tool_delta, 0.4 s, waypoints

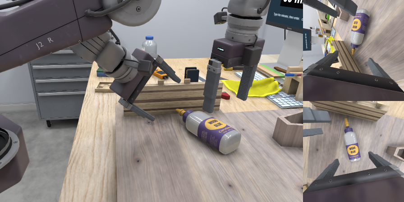R 180 244 525, -4 100 6, 82 0 57, 110. L 33 269 589, 57 66 48, -55 75 -38, 110. Camera 438, 1 43 90, 100 -2 0

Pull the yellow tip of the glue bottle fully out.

done
